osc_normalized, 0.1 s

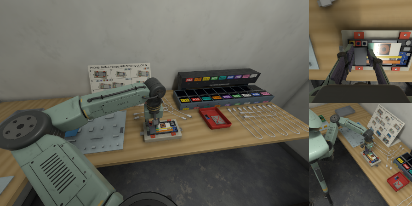R 628 -54 57, 10 3 -99, -1 -100 -3, 36. Base. Camera 241 -12 518, 78 -11 -62, -14 -99 0

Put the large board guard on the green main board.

[0.000, 0.003, 0.014, 0.000, 0.000, 0.000, 0.41, 0.000, 0.000, 0.000]
